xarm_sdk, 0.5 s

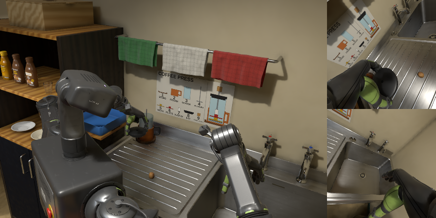R 438 -242 287, 0 0 -100, 100 0 0, 96, tips 15 -12 123, 21 106 124, 4 106 125, -13 107 122, -28 104 102. L 426 358 197, 0 -1 -100, -100 3 0, 81, tips 15 0 124, 24 -96 125, 6 -95 125, -10 -43 56, -22 -42 51. Base. Camera -174 -671 832, 54 74 -40, 82 -57 4
right.set_servo_cartesian([437.7, -241.8, 287.2, -179.9, 0.0, 90.0])
right.set_gripper_position(850)
right.move_thumb(15.0, -12.0, 123.1)
right.move_index(21.1, 105.6, 124.2)
right.move_middle(4.0, 106.3, 125.3)
right.move_ring(-12.5, 106.7, 121.6)
right.move_little(-28.1, 104.4, 102.2)
left.set_servo_cartesian([425.5, 357.6, 197.4, 179.8, -0.5, -91.7])
left.set_gripper_position(714)
left.move_thumb(14.7, 0.0, 124.5)
left.move_index(23.6, -95.9, 125.5)
left.move_middle(5.8, -95.4, 125.2)
left.move_ring(-9.9, -42.6, 56.0)
left.move_little(-21.7, -41.8, 51.2)
base.move(0.0, 0.0, 0.0)

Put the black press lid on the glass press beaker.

right.set_servo_cartesian([437.6, -242.1, 287.2, -179.9, 0.0, 90.0])
left.set_servo_cartesian([490.1, 390.2, 230.1, 180.2, 0.0, -73.3])
left.set_gripper_position(585)
left.move_thumb(16.1, -20.9, 124.5)
left.move_index(22.6, -84.5, 126.6)
left.move_middle(6.0, -86.0, 124.5)
left.move_ring(-10.0, -42.8, 55.8)
left.move_little(-21.3, -41.8, 51.1)
